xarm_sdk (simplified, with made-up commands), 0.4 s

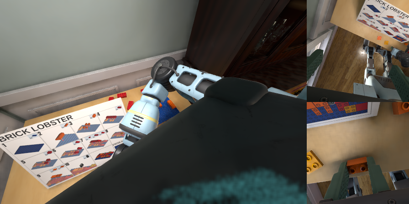R 245 -9 23, 0 0 -100, -15 -99 0, 30. L 371 332 633, 0 0 -100, 0 -100 0, 110. Base. Head -35 54. Camera 150 -42 610, 48 -34 -81, -58 -82 0
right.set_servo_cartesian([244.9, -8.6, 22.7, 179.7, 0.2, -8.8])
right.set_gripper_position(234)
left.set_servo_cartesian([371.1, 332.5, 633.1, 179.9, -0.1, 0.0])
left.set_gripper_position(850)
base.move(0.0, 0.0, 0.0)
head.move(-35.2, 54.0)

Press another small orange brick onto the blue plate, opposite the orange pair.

right.set_servo_cartesian([266.5, -69.3, 52.8, 179.9, 0.3, -9.1])
right.set_gripper_position(3)
left.set_servo_cartesian([371.1, 332.4, 633.2, 179.9, -0.1, 0.0])
base.move(-0.2, -0.2, 0.0)
